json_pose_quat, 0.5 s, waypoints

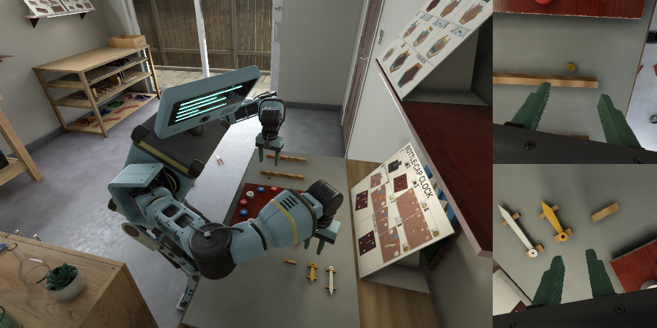R 594 -238 935, -1 -1 -100, -96 30 1, 28. L 388 165 953, -1 0 -100, -98 19 1, 60. Base. Camera 526 -755 1606, -21 78 -59, 97 24 -3
{"right": {"position": [0.594, -0.238, 0.935], "rotation": [0.009, 0.594, -0.805, 0.000], "gripper": 0.028}, "left": {"position": [0.388, 0.165, 0.953], "rotation": [0.001, 0.635, -0.772, -0.003], "gripper": 0.060}, "base": [0.000, 0.000, 0.000]}

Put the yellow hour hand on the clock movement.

{"right": {"position": [0.601, -0.261, 0.887], "rotation": [0.007, 0.703, -0.711, 0.001]}, "left": {"position": [0.388, 0.164, 0.952], "rotation": [0.000, 0.636, -0.772, -0.005]}}
